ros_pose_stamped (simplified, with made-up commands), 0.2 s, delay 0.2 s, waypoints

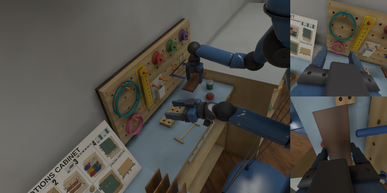R 554 -201 163, 2 0 -100, 100 3 2, 73. L 434 257 354, 96 13 -24, 13 -99 0, 69. Base. Camera 37 819 1016, 53 -56 -64, -80 -57 -17
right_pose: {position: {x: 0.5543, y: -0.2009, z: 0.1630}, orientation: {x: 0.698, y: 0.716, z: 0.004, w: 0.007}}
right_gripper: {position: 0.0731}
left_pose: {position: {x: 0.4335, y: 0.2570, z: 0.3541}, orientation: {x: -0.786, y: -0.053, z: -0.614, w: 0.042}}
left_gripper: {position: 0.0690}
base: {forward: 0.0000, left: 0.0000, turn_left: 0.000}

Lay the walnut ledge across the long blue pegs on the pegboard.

right_pose: {position: {x: 0.5489, y: -0.2073, z: 0.2343}, orientation: {x: 0.695, y: 0.719, z: 0.000, w: 0.000}}
right_gripper: {position: 0.0634}
left_pose: {position: {x: 0.4327, y: 0.2571, z: 0.3546}, orientation: {x: -0.786, y: -0.053, z: -0.614, w: 0.042}}
base: {forward: 0.0004, left: 0.0000, turn_left: 0.000}
